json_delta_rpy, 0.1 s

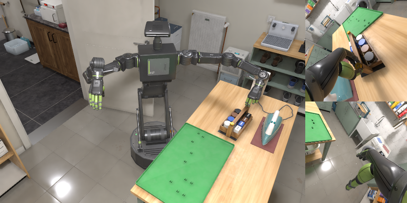R 521 -396 350, 0 0 -100, 99 -16 0, 96, tips 15 -12 123, 21 106 124, 4 106 125, -13 107 122, -28 104 102. L 401 621 127, 3 -2 -100, -71 70 -4, 15, tips 23 -32 124, 24 -65 126, 5 -59 124, -9 -40 58, -21 -40 53. Base. Camera 1633 -233 1256, -76 10 -64, 12 99 0

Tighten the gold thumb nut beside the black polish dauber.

{"right": {"position": {"x": -0.3, "y": 0.0, "z": 0.1}}, "left": {"rotation": {"roll": -0.1, "pitch": 0.2, "yaw": -2.6}, "grip": 0.00, "thumb": {"thumb_x": -0.3, "thumb_y": -2.1, "thumb_z": -2.1}, "index": {"index_x": -0.7, "index_y": 1.6, "index_z": -1.2}, "middle": {"middle_x": -1.0, "middle_y": 0.6, "middle_z": -1.1}}}
